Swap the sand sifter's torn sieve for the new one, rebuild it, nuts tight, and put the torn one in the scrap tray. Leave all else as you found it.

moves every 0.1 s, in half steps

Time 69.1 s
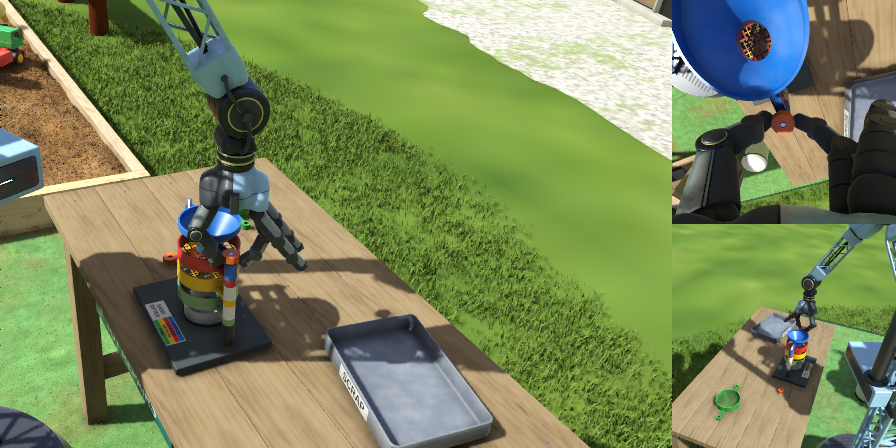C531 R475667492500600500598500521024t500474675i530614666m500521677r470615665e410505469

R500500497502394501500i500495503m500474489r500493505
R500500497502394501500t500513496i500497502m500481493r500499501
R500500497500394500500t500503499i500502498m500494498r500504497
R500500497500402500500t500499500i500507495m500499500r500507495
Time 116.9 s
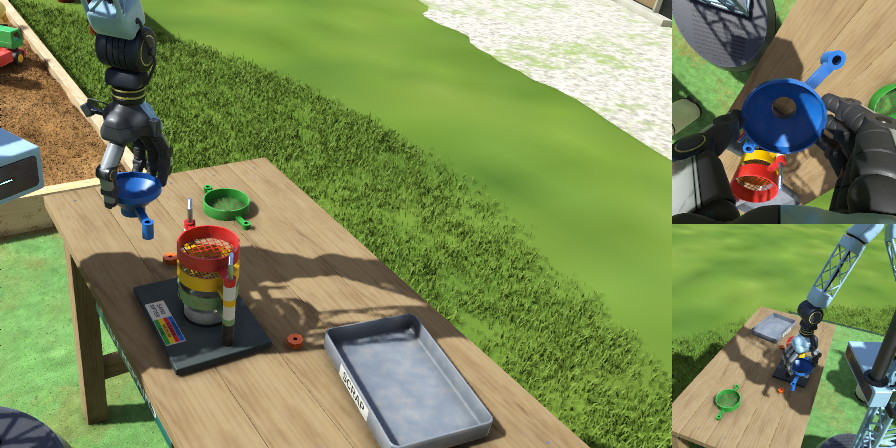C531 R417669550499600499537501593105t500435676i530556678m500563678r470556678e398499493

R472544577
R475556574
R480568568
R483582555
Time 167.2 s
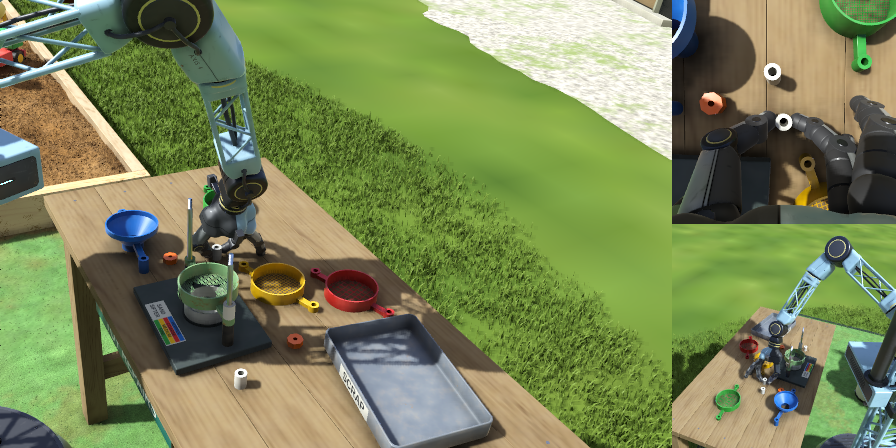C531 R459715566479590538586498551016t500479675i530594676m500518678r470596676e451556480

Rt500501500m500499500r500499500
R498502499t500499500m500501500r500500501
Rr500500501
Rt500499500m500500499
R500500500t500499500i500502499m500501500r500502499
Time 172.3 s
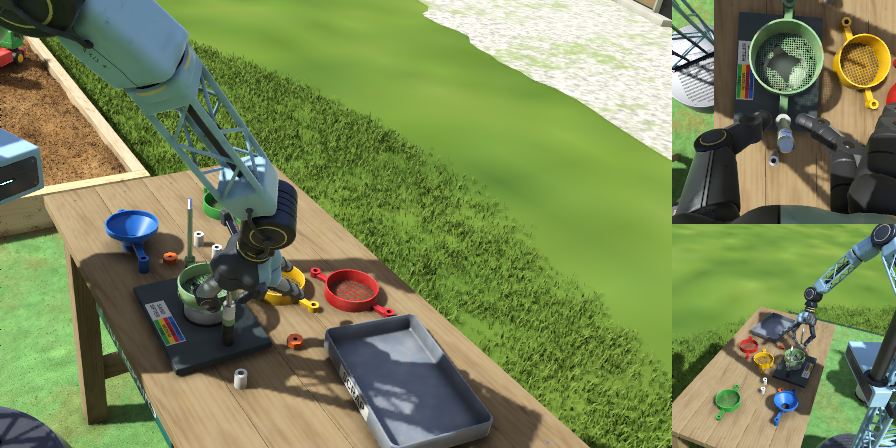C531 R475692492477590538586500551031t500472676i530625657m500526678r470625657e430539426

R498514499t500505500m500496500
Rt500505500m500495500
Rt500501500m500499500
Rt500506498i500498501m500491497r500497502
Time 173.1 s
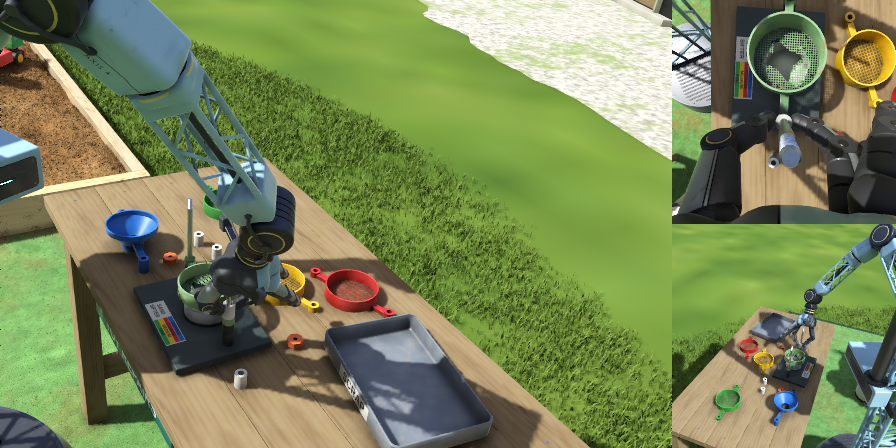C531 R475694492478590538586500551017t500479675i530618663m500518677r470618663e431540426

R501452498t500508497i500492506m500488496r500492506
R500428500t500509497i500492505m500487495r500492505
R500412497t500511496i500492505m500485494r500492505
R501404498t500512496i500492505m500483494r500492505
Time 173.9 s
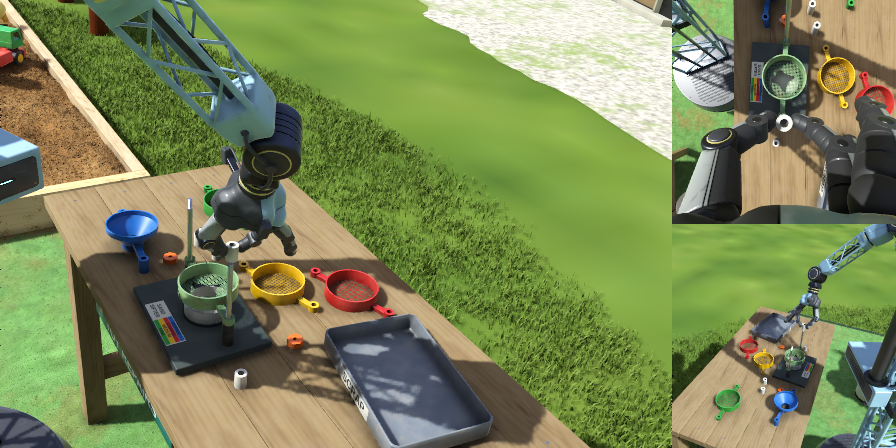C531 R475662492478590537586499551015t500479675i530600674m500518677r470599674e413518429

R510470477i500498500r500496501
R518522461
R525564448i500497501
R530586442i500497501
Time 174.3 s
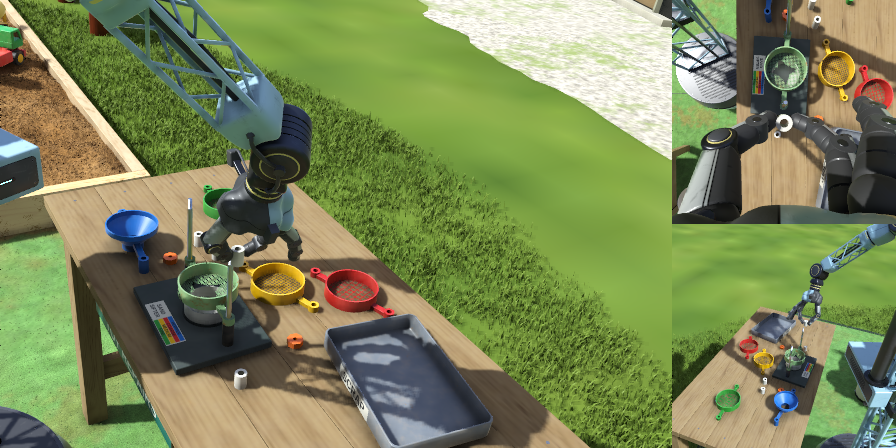C531 R479662484478590538586500551015t500479675i530597675m500518677r470594676e415522425

R528588441
R528586441500502500500
R528586441e535570461
R528586441e533572465
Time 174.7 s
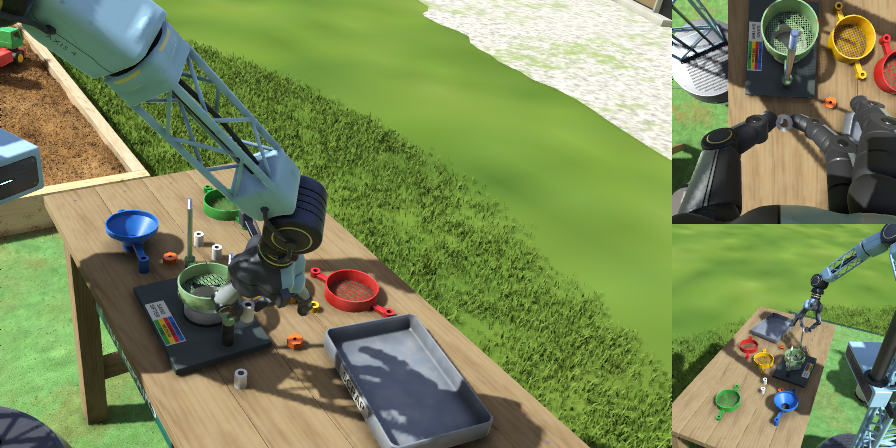C531 R485681472477589539586500551015t500479675i530595676m500518677r470594676e424537417

R527586443e531570471
R525590448e533572475
R520594458e532574479
R514592473e528568487
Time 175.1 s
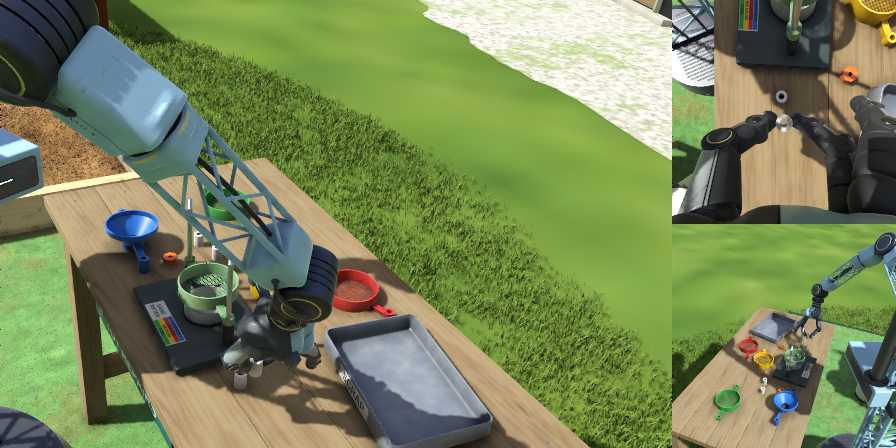C531 R491700460477589539586500550015t500479675i530595676m500518677r470594676e431553411

R508582486e526562493
R502556494
R500532497
R500516500
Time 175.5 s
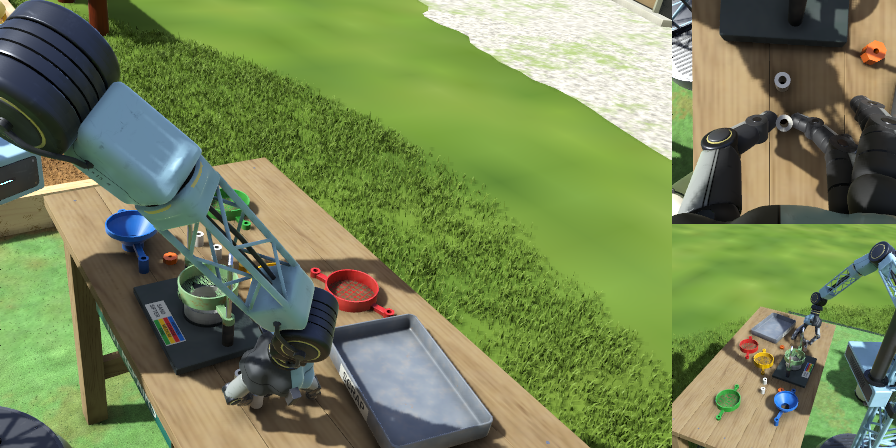C531 R492713458477590538586500550015t500479675i530595676m500518677r470594676e435564410

R499512502
hold
hold
R502504501
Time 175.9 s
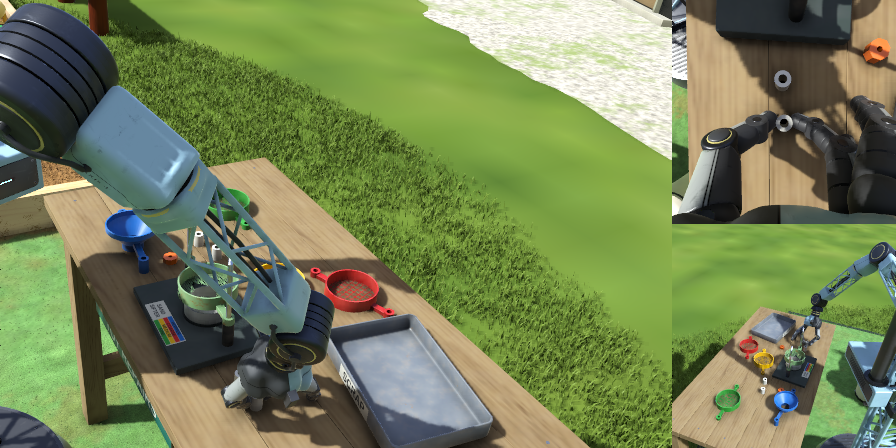C531 R492715458479590539586499550015t500479675i530595676m500518677r470595675e435564409

hold
Rt500510496m500485494r500499501
R500502500t500503499m500495498r500500501
Rt500499500m500501500r500501500
Rr500500499
Rt500499500r500501499
Rt500499500m500500499r500499500
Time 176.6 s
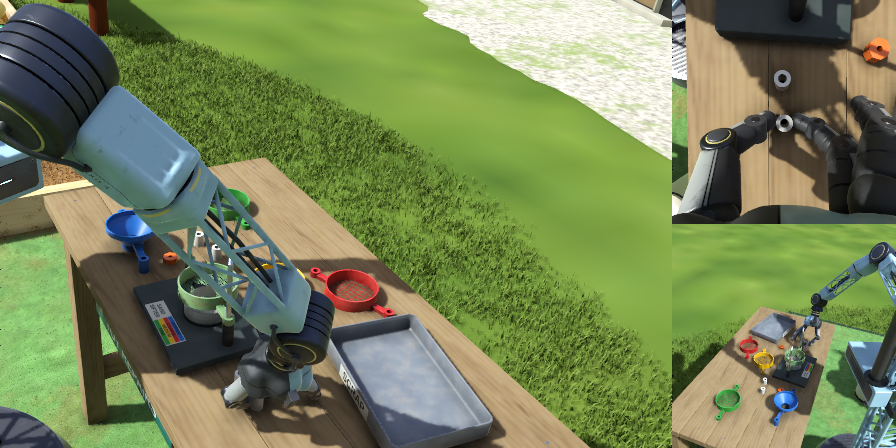C531 R492715458479590538586499550019t500478675i530595676m500520678r470596675e435564409

R500500500t500497500i500504498m500503500r500503499
Rt500493500i500512494m500507500r500507496
R500500500499498502500t500493500i500517491r500516492
Rt500495500i500516490r500525484
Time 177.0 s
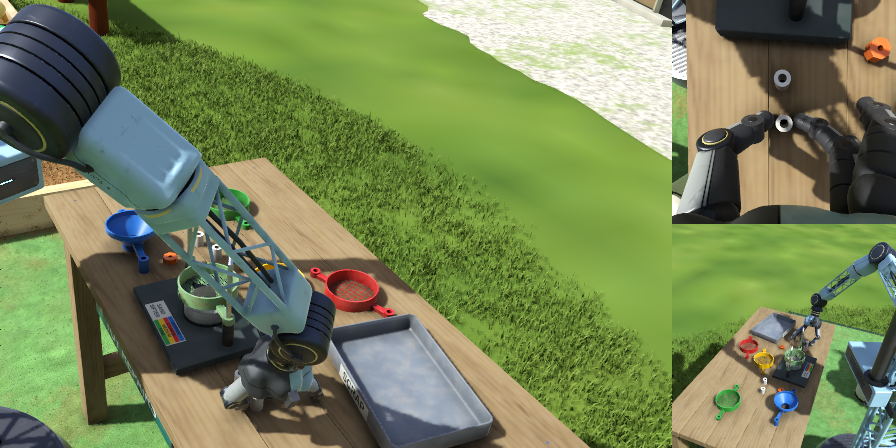C531 R492715458478590538586499551029t500473676i530605671m500525677r470604671e435564410

Ri500515490r500517489
R499496502i500512491r500512491
R499480502i500511492
R500458500r500504497
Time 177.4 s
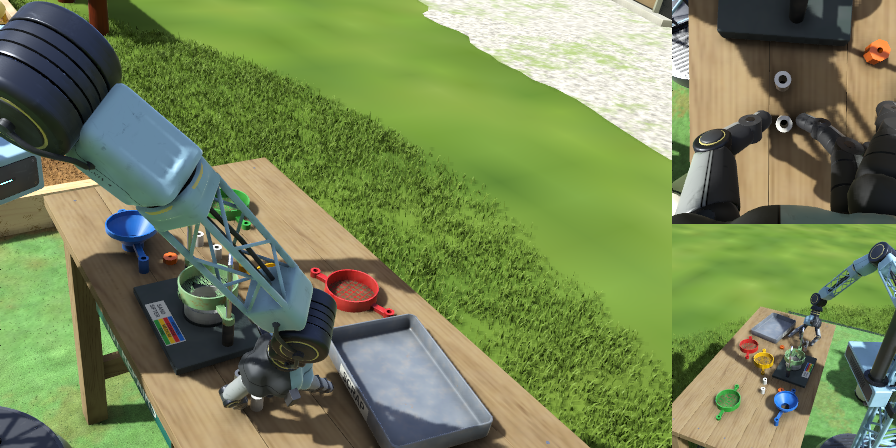C531 R492713458478590538586500551033t500471676i530621660m500527678r470623658e435563410

R500428500
R500404500
R499392502r500501499
R498390503
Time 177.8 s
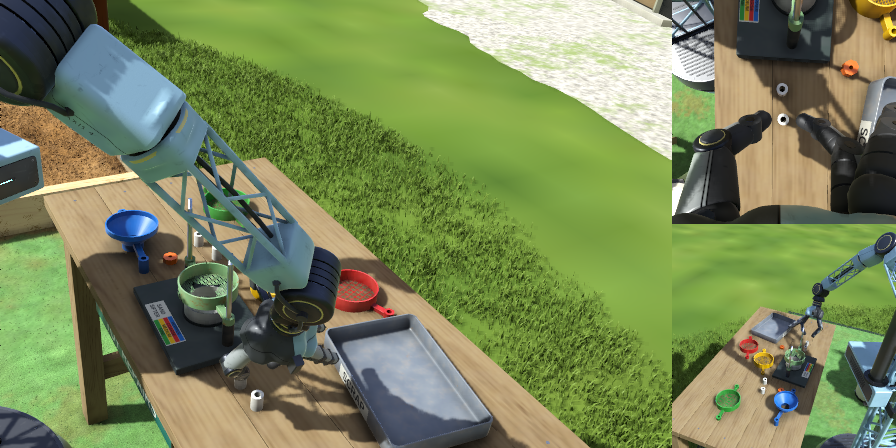C531 R492694458479590537586499551033t500471676i530624657m500527678r470623658e428549411

R492390514
R486396525
R480410538498494499500
R476428547494486495500
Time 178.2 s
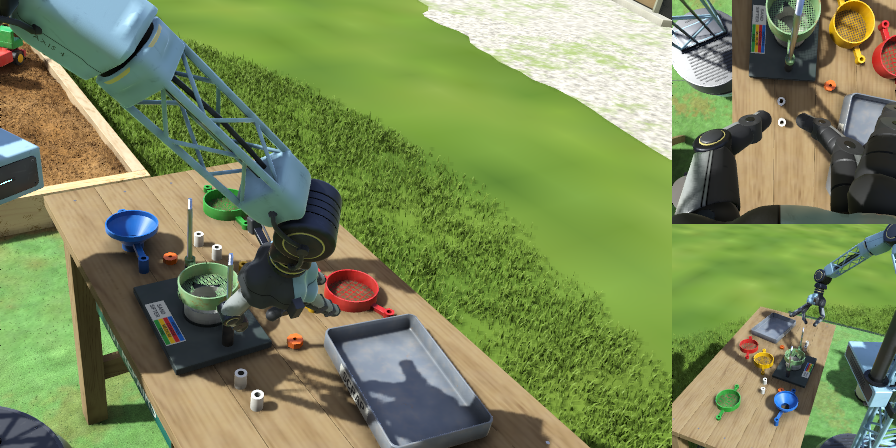C531 R489672463479591536585499552033t500471676i530624657m500527678r470623658e420533416

R470444558490478490500
R465454567488472486500
R459466575487470485500
R456474582487470485500e477446566
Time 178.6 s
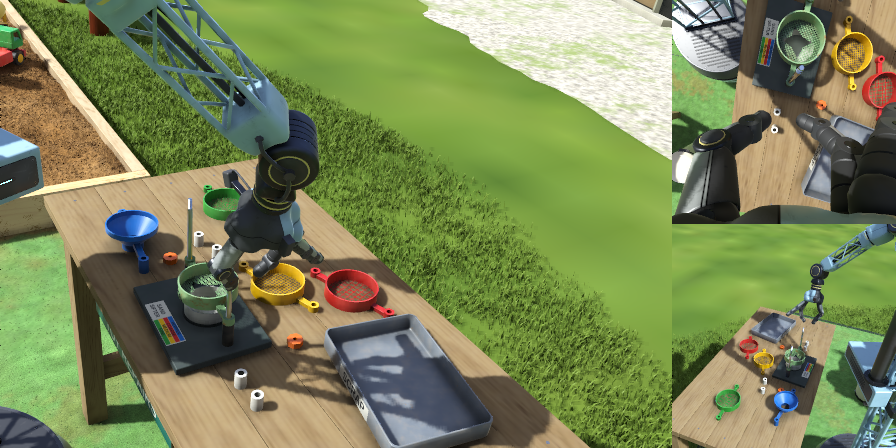C531 R483663475482595526575496566033t500471676i530624657m500527678r470623658e414519429

R453480590487468485500e479450570
R451482591485468483500e478452580
R450484593485470483500
R449484595487470485500
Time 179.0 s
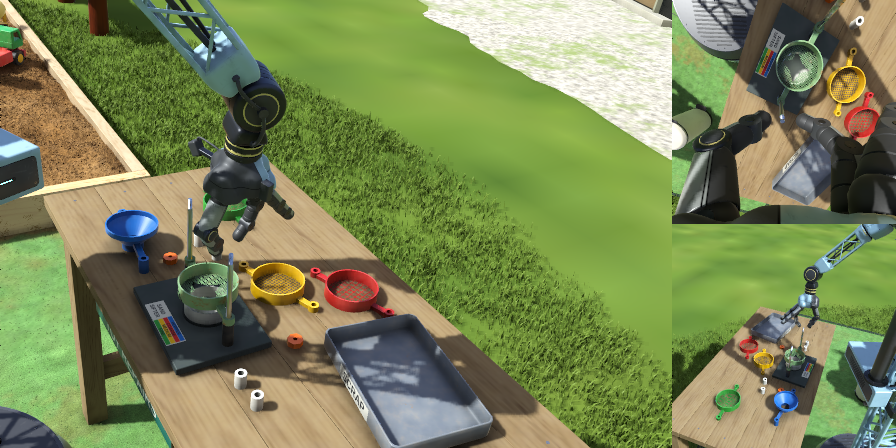C531 R471659496490599511555496583033t500471676i530624657m500527678r470623658e409508445

R451486591487470485500
R455488584487472485500
R467502558490480490500
R482514529497490495500
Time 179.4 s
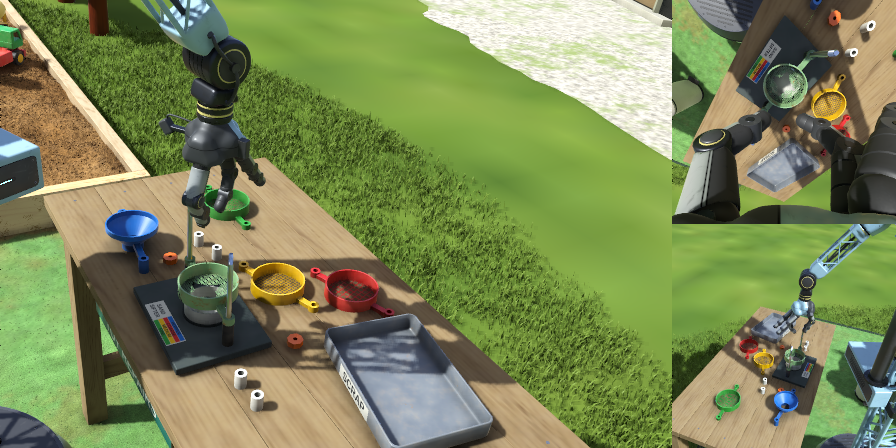C531 R462657513500600500538500593033t500471676i530624657m500527678r470623658e404501462

R495514509
hold
R500500500500500500500
hold
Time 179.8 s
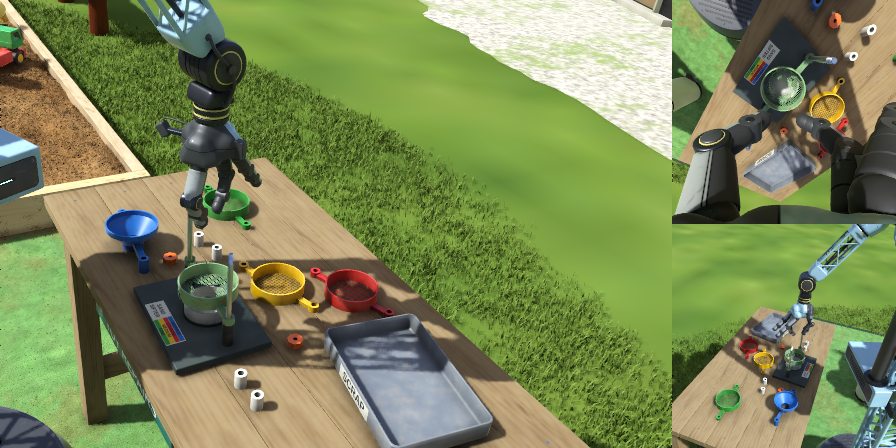C531 R461659514500600500536500593033t500471676i530624657m500527678r470623658e405502463

Rm500500501
Rt500491503i500496503m500509503r500497502
Rt500470507i500485511m500528506r500488509
Rt500450504i500478516m500550503r500476516
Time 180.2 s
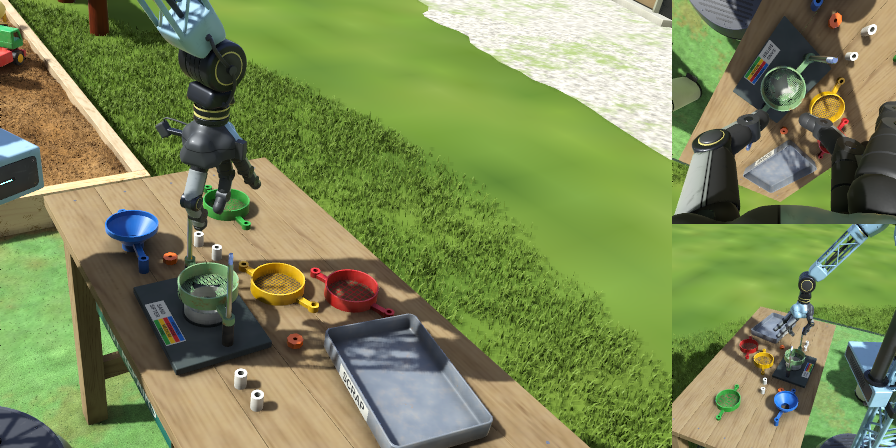C531 R462659514500600500536500593050t500463679i530619661m500536681r470617663e405502463

Rt500445498i500472517m500552498r500480513
Rt500461494i500478511m500534495r500488506
Rt500478494i500486506m500520495
Rt500490496r500502498
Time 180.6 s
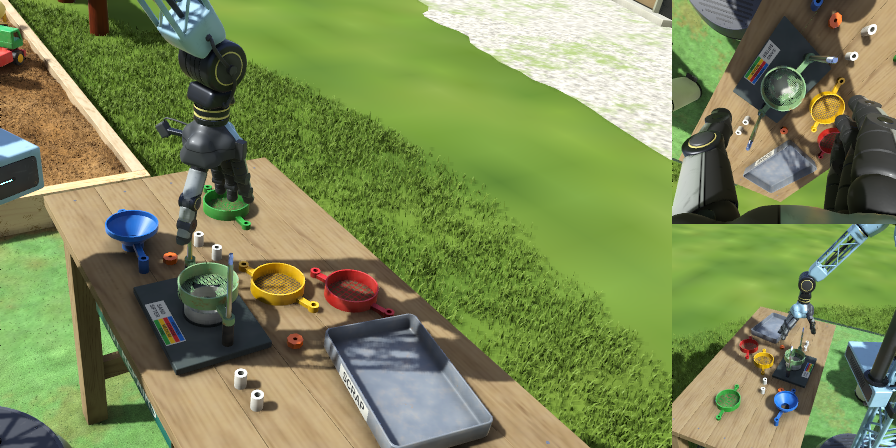C531 R462659514500600500536500593150t500412678i530591678m500586679r470592679e405502463

hold
R498502499t500499499i500497500m500499499r500498498
R498518499t500503499i500494500m500494500r500495498
R500538497t500507500i500491500m500491500r500491498
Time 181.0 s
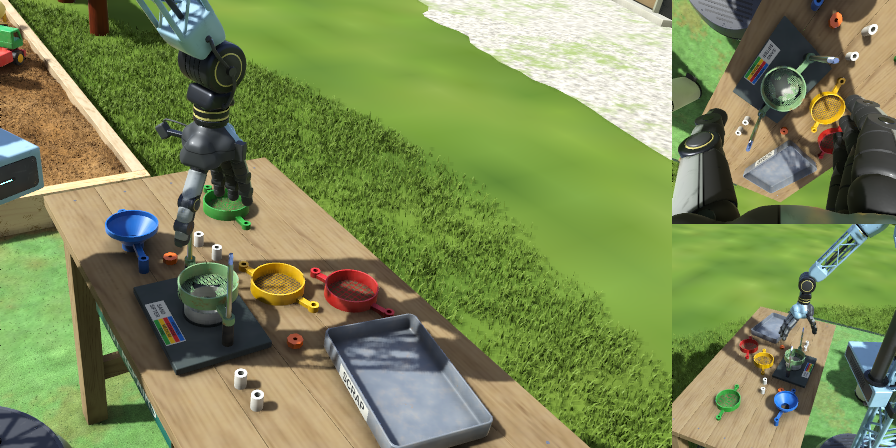C531 R461660514500600500536500593152t500410676i530588678m500588678r470587680e406502464

R501552498t500510500i500490500m500490500r500492498
R500556500t500511500i500490500m500490500r500492499
R498558499t500509500i500495500m500496500r500496500
R498558499i500496500m500496500r500496500
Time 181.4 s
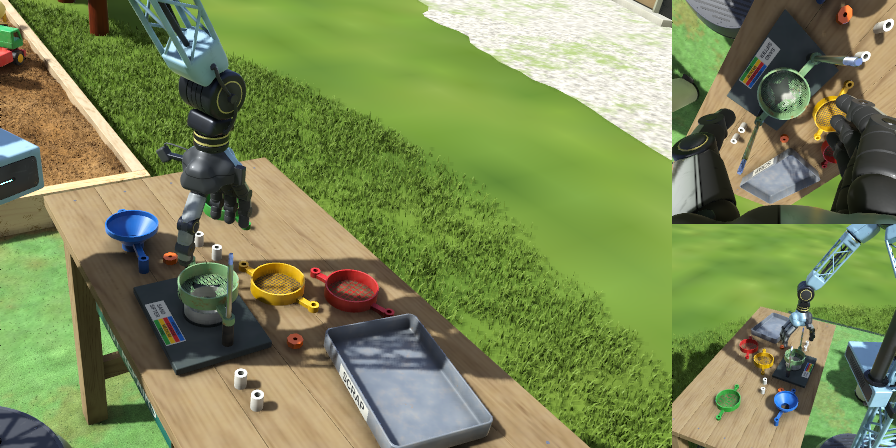C531 R461672514500600500537500593131t500422676i530576678m500576679r470577679e414508466

R500556500t500499500i500497500m500497500r500496500
R500556500t500499500
R500556500t500501500
R500558500t500501500r500500499
